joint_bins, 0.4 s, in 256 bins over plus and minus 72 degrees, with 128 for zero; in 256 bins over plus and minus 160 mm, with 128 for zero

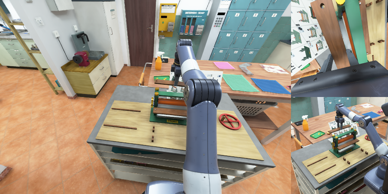R joints -4 53 24 1 104 -83, 664 51 253, 0 1 -100, -100 4 1, 45. Torso joints 488. Base. Camera 25 165 662, 75 10 -66, 14 -99 0

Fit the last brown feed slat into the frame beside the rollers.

129 137 135 128 125 124 82 128 128 128 128
